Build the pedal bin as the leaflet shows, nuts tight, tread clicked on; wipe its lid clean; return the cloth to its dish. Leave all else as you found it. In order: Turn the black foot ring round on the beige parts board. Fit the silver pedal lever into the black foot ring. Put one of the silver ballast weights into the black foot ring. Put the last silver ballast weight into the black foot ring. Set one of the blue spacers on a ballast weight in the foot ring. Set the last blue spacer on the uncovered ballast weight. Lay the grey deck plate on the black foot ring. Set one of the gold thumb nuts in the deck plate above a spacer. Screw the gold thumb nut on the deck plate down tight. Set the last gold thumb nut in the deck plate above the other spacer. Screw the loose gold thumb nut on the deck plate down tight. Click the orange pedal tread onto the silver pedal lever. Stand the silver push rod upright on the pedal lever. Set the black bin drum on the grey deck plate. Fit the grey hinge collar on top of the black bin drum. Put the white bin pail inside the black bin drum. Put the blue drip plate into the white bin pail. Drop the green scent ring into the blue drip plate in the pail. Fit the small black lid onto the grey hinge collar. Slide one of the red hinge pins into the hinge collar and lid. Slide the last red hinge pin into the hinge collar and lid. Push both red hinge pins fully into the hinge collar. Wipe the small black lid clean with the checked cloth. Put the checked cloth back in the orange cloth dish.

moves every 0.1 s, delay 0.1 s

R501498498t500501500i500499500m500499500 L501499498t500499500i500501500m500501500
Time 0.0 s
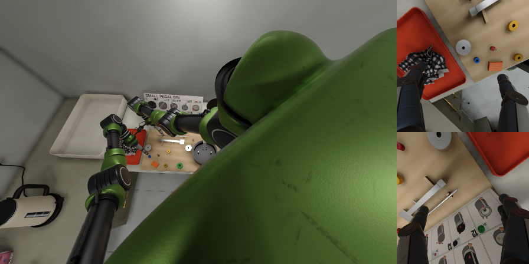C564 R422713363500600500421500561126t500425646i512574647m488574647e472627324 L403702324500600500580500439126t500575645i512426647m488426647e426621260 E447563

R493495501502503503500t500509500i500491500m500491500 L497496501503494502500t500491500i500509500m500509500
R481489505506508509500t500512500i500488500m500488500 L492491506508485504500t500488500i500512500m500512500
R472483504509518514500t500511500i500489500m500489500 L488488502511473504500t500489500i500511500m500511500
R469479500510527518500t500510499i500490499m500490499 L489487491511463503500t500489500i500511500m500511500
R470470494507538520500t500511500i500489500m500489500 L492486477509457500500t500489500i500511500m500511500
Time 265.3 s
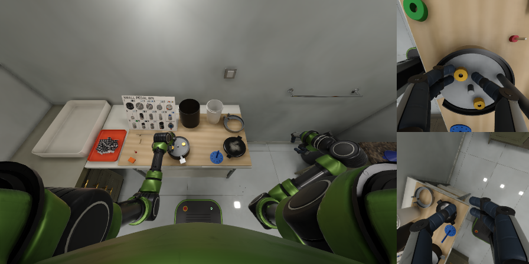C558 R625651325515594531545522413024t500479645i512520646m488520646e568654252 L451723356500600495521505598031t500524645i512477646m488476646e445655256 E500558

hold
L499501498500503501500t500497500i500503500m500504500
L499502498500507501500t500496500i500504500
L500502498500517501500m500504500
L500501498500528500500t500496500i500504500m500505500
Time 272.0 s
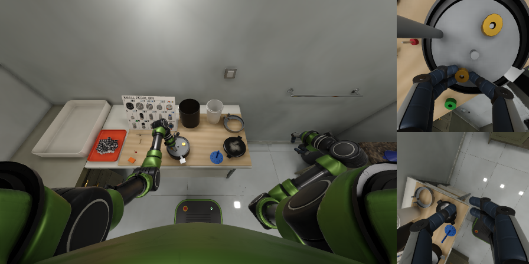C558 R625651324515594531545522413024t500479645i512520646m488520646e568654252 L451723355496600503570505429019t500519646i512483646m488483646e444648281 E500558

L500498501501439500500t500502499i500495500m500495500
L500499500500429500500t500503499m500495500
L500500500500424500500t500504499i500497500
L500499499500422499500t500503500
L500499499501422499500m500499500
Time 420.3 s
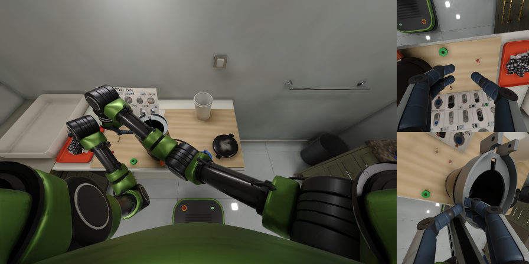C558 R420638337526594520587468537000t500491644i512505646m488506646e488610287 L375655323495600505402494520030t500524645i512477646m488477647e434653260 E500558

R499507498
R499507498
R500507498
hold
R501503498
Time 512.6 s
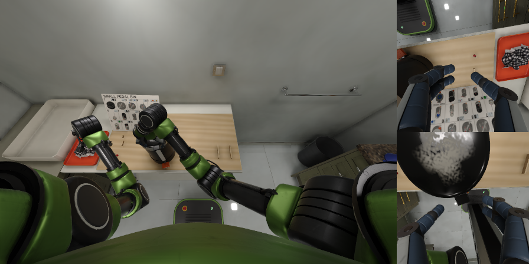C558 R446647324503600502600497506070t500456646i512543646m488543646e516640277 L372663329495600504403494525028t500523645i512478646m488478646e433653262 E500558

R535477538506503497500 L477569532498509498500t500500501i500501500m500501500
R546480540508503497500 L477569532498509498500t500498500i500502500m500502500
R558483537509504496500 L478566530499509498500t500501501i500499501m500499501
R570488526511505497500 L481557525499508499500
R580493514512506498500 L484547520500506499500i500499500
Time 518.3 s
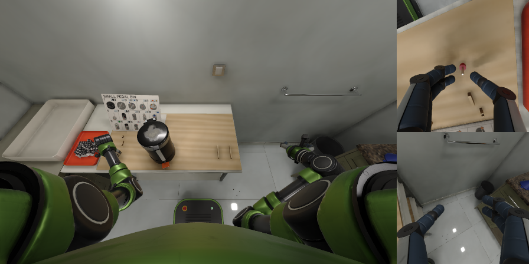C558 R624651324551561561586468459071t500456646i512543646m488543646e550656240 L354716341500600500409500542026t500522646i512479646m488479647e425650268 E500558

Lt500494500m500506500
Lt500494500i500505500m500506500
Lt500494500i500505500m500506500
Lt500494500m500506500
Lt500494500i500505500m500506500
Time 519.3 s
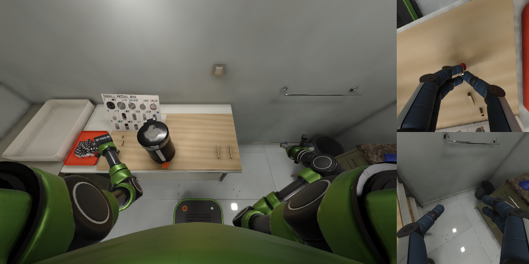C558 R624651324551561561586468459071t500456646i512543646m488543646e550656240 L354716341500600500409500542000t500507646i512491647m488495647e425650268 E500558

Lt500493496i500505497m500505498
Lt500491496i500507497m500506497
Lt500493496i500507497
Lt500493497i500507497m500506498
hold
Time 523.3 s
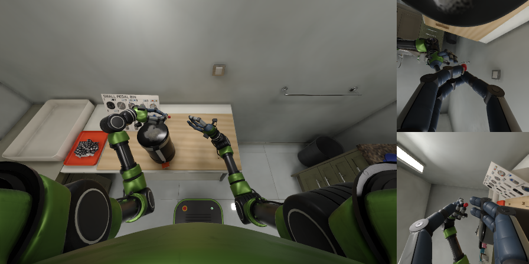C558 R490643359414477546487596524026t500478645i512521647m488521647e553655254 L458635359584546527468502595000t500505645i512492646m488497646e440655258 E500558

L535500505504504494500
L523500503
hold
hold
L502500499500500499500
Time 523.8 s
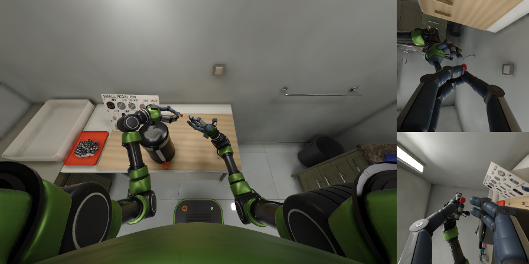C558 R490643359414477546487596524026t500478645i512521647m488521647e553655254 L472635361589538524474500597000t500505645i512492646m488497646e442655256 E500558

hold
hold
hold
R496498501501499500500 L500499499
R491496504501498499500
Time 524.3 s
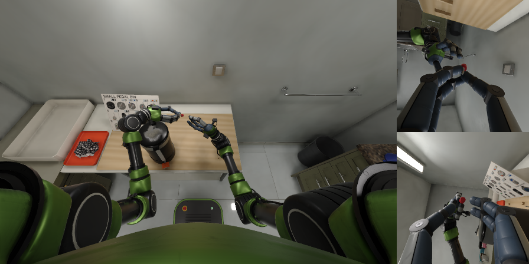C558 R490643359414477546487596524026t500478645i512521647m488521647e553655254 L472636362590537524474500597000t500505645i512492646m488497646e443655256 E500558

R486495507
R482494508501497498500
R481494509502497498500
R481493509502496498500
R483493508
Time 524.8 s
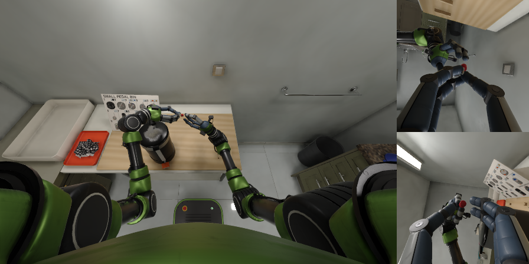C558 R484641362412478543488596526026t500478645i512521647m488521647e552654259 L472635362590537524474500596000t500505645i512492646m488497646e443655256 E500558

R485494506502497499500 Lt500494498i500508496
R490496504
hold
hold
hold
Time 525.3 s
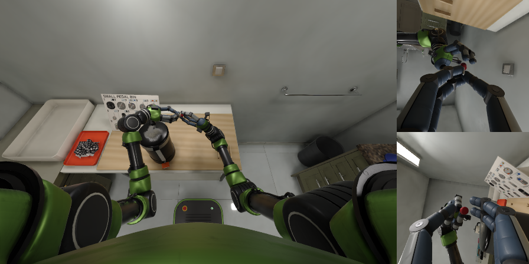C558 R480640364411478539488596527026t500478645i512521647m488521647e550653265 L472635362589537524474500596000t500506645i512493646m488499645e443655256 E500558

hold
Rt500504500i500495500m500495500
hold
Rt500504500i500495500m500495500
Rt500504500i500495500m500495500
Rt500504500i500495500m500495500
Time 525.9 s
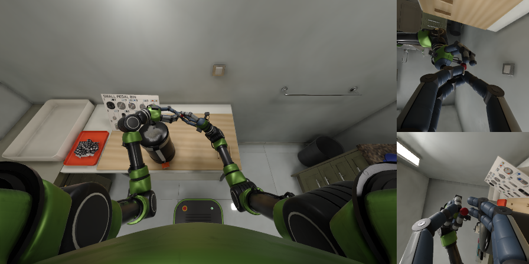C558 R480640364411478539488596527017t500483645i512516647m488516647e550653265 L472635361590537524474500596000t500506645i512493646m488498646e443655256 E500558

Rt500504500i500495500m500495500
Rt500504500i500495500m500495500
Rt500504501i500495500m500495500
Rt500499501i500495500m500500499
Rt500499500i500495500m500500499
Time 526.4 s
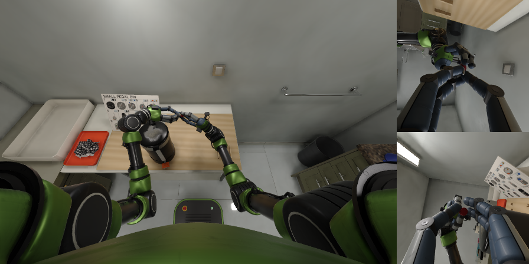C558 R480640364411478539488596527007t500487646i512509647m488512648e550653265 L472635362590537524474500597000t500506645i512493646m488498646e443655256 E500558

Rt500503499i500499500m500496499
Rt500509497i500496498m500492498
Rt500513494i500494496m500488496
Rt500514494i500493496m500487495
hold
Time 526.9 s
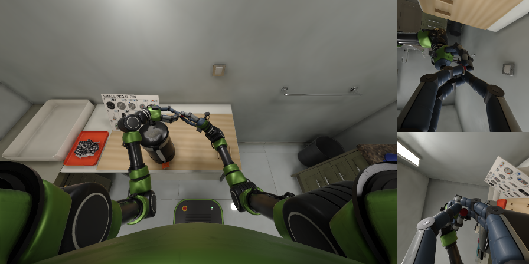C558 R480640364411478539488596527001t500489645i512503644m488512647e550653265 L472636362589538524474500597000t500506646i512493646m488498646e443655256 E500558

Rt500512495
Lt500492497i500506498
hold
hold
Rt500506498m500493498
Rt500501500i500501500m500499500
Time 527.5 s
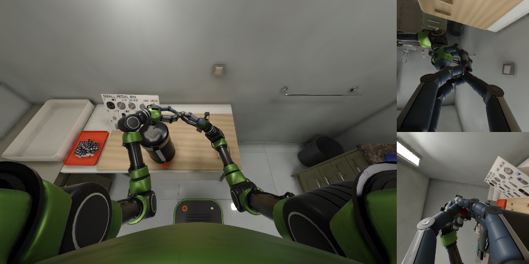C558 R480640364411478539488596527000t500489645i512500643m488512647e550653265 L472636362589538524474500596000t500505646i512492646m488498646e443655256 E500558

Rt500499500i500502500m500502500
Rt500497500i500503501m500503500 Lt500492496i500508497m500505498
Rt500496499i500505500m500504499 Lt500494498i500506498m500503499
Rt500492500i500512502m500507500
Rt500491500i500515503m500507500
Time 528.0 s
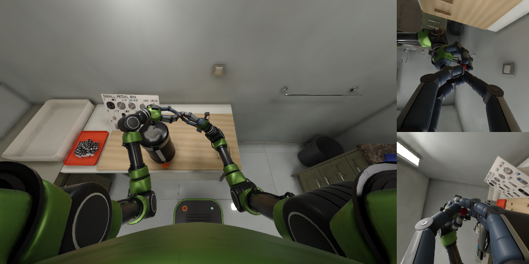C558 R480640364411478539488596527007t500485645i512504643m488515647e550653265 L472635362590537524474500597000t500505646i512492646m488498646e443655256 E500558

Rt500494500i500514503m500505500 Lt500494497m500504498
Rt500495501i500510502 Li500508497m500505498
R500498498500500500500t500496501 Lt500493497
Lt500492496i500509496m500506497
Rt500497500 Lm500506497
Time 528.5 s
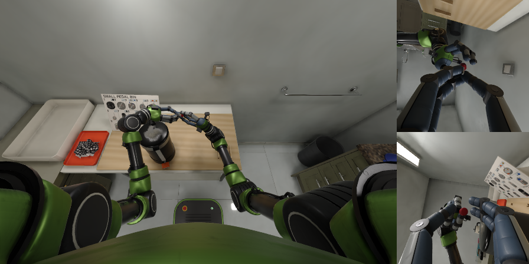C558 R480640364411478540488596527024t500479645i512520646m488521647e550653265 L472635361590537524474500597000t500505646i512492647m488498646e443655256 E500558

Rt500496500i500501500
hold
R503500498t500497501
R508501495
R514503493
R520504490t500501500
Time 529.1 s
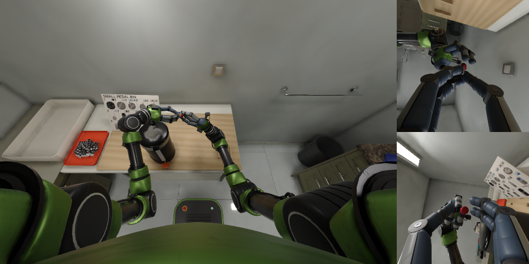C558 R481640363411478539488596527029t500475646i512521646m488521647e550653264 L472635361590537524474500597000t500505645i512492646m488498646e443655256 E500558

R521505489t500502500
R520504490
R515503492
R509502495
hold
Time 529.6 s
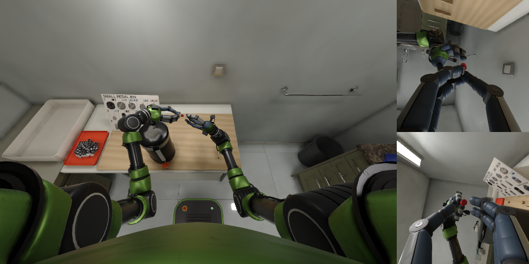C558 R488642360411478540489596527027t500477646i512521646m488521647e552654260 L472635362589537524474500597000t500505645i512492646m488498646e442655256 E500558

hold
R501499499
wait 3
R495498501500501500500
R489497503499502501500
R483496506
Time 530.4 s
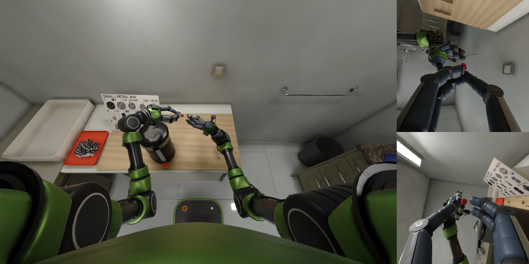C558 R488642360411478540489596527027t500477646i512521646m488521647e553654260 L472635362589537524474500597000t500505645i512492646m488498646e443655256 E500558

R480495507498502502500
R479495507498503502500
R482496505
R488497503499502501500
hold
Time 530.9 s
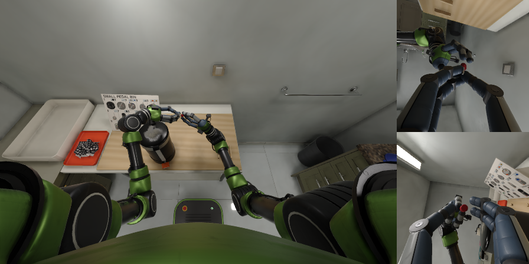C558 R481640363413477543487596525027t500477646i512521646m488521647e551654262 L472635362590537524474500596000t500505645i512492646m488498646e443655256 E500558

Rt500501500
hold
R499499499
hold
Rt500505500i500496500m500495500
Ri500495500m500494500
Rt500505500
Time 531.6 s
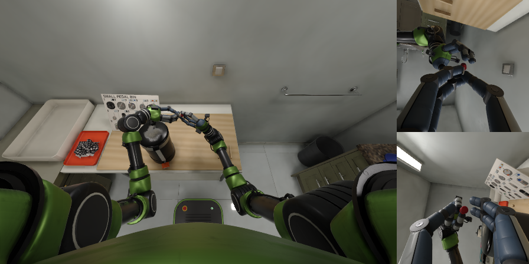C558 R480640364413477544487596525024t500479646i512520646m488521647e550654262 L472635362589537524474500596000t500505646i512492646m488500645e443655256 E500558

Rt500505500i500495500m500494500
Rt500505500i500495500m500494500
Rt500505500i500495500m500494500
Rt500505500i500495500m500494499
Rt500500499i500495500m500499499
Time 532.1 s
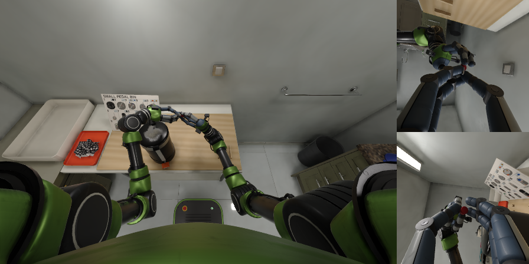C558 R479640364413477544487596525009t500487646i512513647m488513647e550654262 L472635362590537524474500596000t500505645i512492646m488499646e443655256 E500558

Rt500499500i500495500
Ri500495500
Rt500501500i500498500m500498499
Rt500506497i500498498m500495498
Rt500511495i500495497m500491497
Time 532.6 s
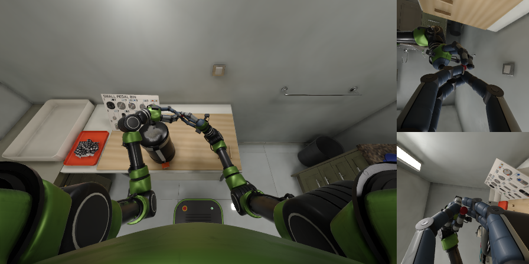C558 R480640364413477544487596525007t500486646i512507647m488513647e550654262 L472635362590537524474500597000t500505645i512492646m488499646e443655256 E500558

Rt500511495i500494497m500490497
Rm500490496
Rt500510496m500490496
Lt500494498i500506498m500503499
Rt500511496m500489496 Lt500496499i500505499m500501500
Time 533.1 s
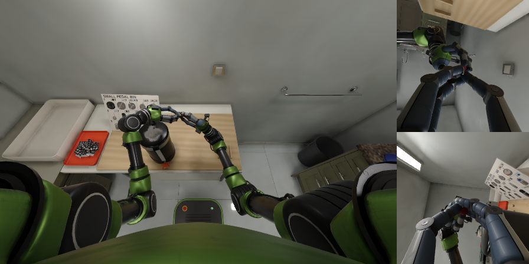C558 R479640364413477544487596525001t500488645i512501644m488512647e550654262 L472636362589538524474500597000t500505645i512492646m488499646e443655256 E500558

Rt500511495i500498499 Lt500495498i500505498m500502499
Lt500495498
Rt500511495 Li500506497
Lt500494497i500507497m500504498
Lt500493496
Lt500494498i500506498
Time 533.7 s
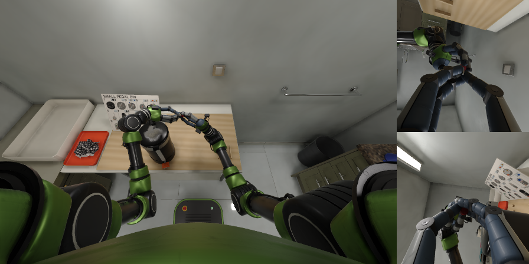C558 R479640364413477544487596525000t500489645i512500643m488512647e550654262 L472636362589538524474500596000t500505646i512492647m488498646e443655256 E500558

Lt500498499i500502499m500501499
Lt500501500i500499500m500499500
Lt500502500i500498500m500497500
Rt500510496m500488495 Lt500504500i500497500m500496500
Lt500505500i500496500m500495500
Lt500514500i500488500m500487501
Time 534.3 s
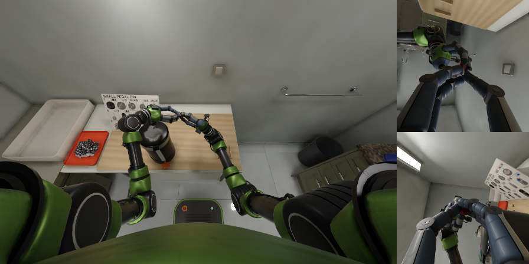C558 R479640364413477544487596525000t500490644i512500643m488513647e550654262 L472635362590537524474500597000t500507646i512490647m488496646e443655256 E500558

Rm500486494 Lt500513500m500486501
Li500493500
Lt500504500i500498500
Lm500497500
hold
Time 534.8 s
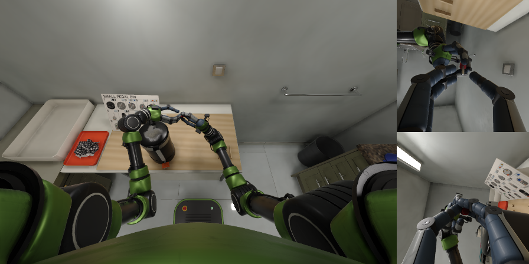C558 R480640364413477544487596525000t500490644i512500643m488513647e550654262 L472635362590537524474500597024t500521646i512479647m488481647e443655256 E500558

L500499499
L496497498
L490495496
L483492494
L479490493
L480490493
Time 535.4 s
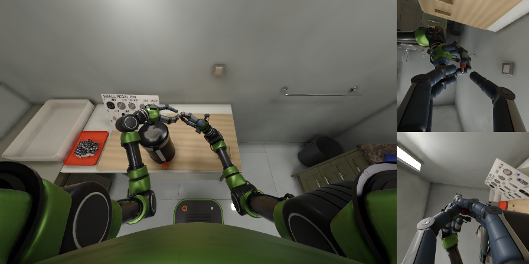C558 R479640364413477544487596525000t500490644i512500643m488513647e550654262 L469634361589537524474500596025t500521646i512480647m488480647e442655256 E500558

L483491494
L489495496
Rt500508497m500485494
hold
hold
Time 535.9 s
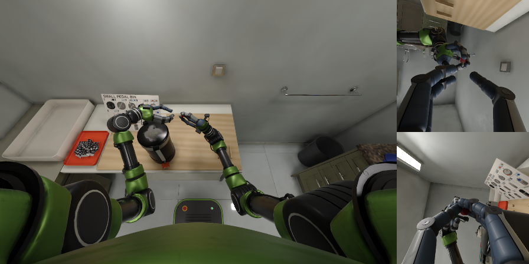C558 R480640364413477544487596525000t500490644i512500643m488513647e550654262 L463632359590537524474500596025t500521646i512480647m488480647e441655258 E500558

hold
R495502501501500498500 L495499501500498504500
R489505504502499495500 L490500505500496508500
R480509508503498491500 L482500510500493514500
R472513512504498487500 L475502515499490519500
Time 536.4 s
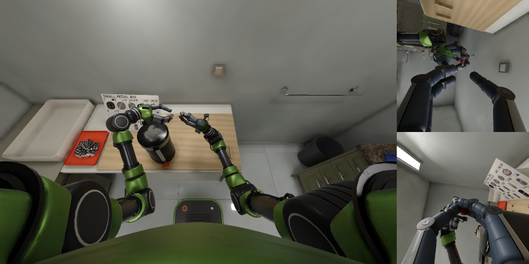C558 R478641364413478544489596526000t500490644i512500643m488512647e550654263 L462632360588540526472499596025t500521646i512480647m488480647e440654258 E500558

R462519517505498482500 L468503520499486525500
R455523520506497479500 L462503524499483529500
R450525522507497477500 L458504526498482532500
R450525521507496477500 L456504527498481534500
R455523518507497479500 L456504527498481534500
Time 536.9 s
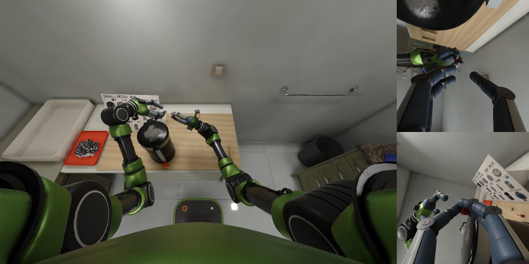C558 R464649371408496540509594532000t500490644i512500643m488512647e545650275 L449634368565566538457490590025t500521646i512480647m488480647e439653265 E500558

R462520513505497483500 L458504527498481534500
R472517506503498488500 L462503524499483531500
R481513501 L467502521499485527500
R490509498501500497500 L475502516499488521500
L482501511500491516500
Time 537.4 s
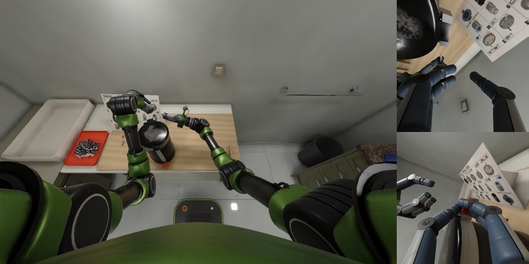C558 R449657376408513537528588539000t500490644i512500643m488512647e538644285 L432637379522586547446471579025t500521646i512480647m488480647e440650274 E500558

L490501506
hold
L499500501500499502500
hold
hold
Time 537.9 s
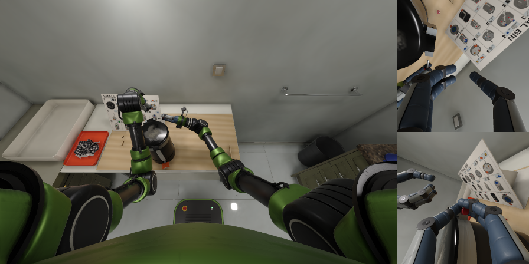C558 R448659376408513537528588539000t500490644i512500643m488512647e537644285 L426637382506588548444463574025t500521646i512480647m488480647e441650276 E500558

hold
Rt500508497m500485493
hold
R501498499 L501498498
L502498498
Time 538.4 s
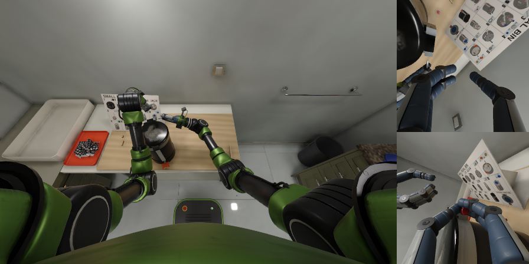C558 R448659376408513537528588539000t500490645i512500643m488512647e538644285 L426637382506588547444463574025t500521646i512480647m488480647e441650276 E500558

hold
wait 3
R500499498
R498499498500500499500
R495500497
R494500497501500498500
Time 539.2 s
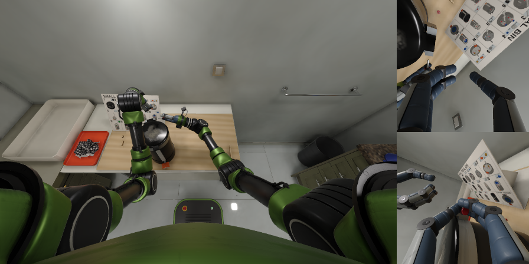C558 R447658376408514537529587539000t500490645i512500643m488512647e537644285 L427637382506588547444463574025t500521646i512480647m488480647e441650276 E500558

R493500497
R493499497
R493499496
R493499496
R493499496
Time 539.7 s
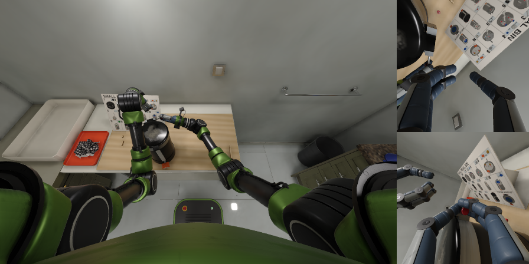C558 R445659375408515537530587540000t500490645i512500643m488512647e536644285 L427637382506588547444463574025t500521646i512480647m488480647e442650276 E500558

R493499496
R494499496
R493499496
R493499496
R493499496
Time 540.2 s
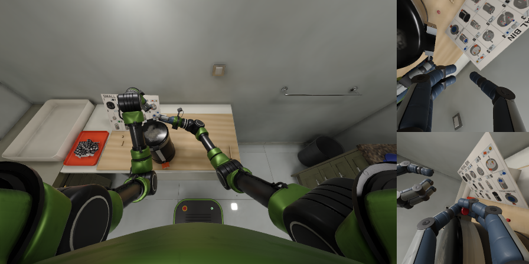C558 R442659374408515537530587540000t500490645i512500643m488512647e535643285 L427637382506588547444463574025t500521646i512480647m488480647e441650276 E500558

R494499496
hold
hold
hold
hold
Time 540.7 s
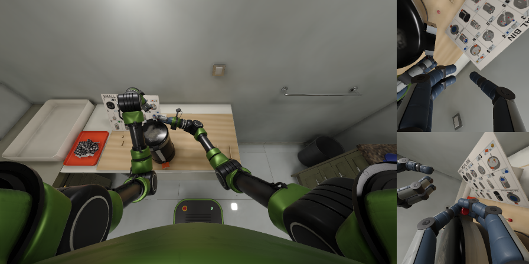C558 R440659373408515537530587540000t500490644i512500643m488512647e534643285 L427637382506588547444463574025t500521646i512480647m488480647e441650276 E500558

Rt500506498m500487495
Rt500502499i500499500m500495498
Rt500499500i500501500m500501500
Rt500498500i500502500m500502500
Rt500497500i500504500m500503500
Rt500496500i500505500m500503499
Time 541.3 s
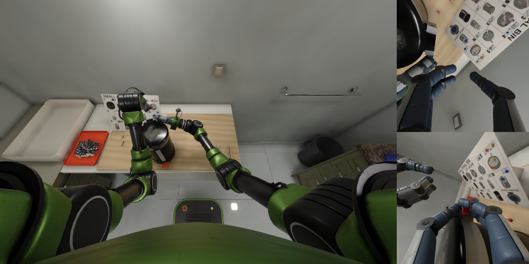C558 R440659373408515537530587540002t500489645i512501643m488514647e534643285 L427637382506588547444463574025t500521646i512480647m488480647e441650276 E500558

Rt500491500i500516502m500507499
Rt500493501i500519503
Ri500515503m500503500
Rt500498501i500507502
hold
